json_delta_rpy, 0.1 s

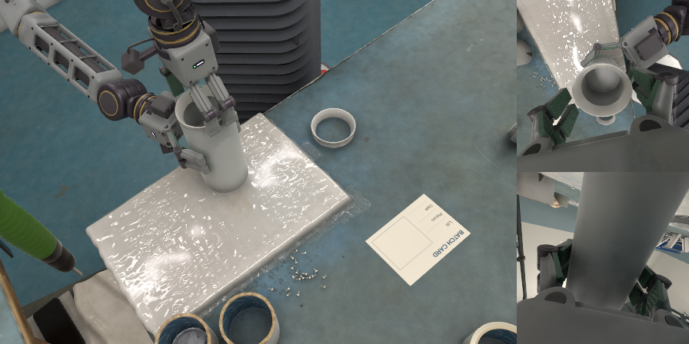R 596 27 112, 41 91 1, -91 41 1, 89. L 592 20 208, 0 0 -100, -71 -70 0, 99. Camera 1044 241 742, -52 -18 -84, -14 98 -12

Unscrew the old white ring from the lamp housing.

{"right": {"grip": 0.70}, "left": {"rotation": {"roll": 0.0, "pitch": 0.0, "yaw": -0.3}, "grip": 0.71}}
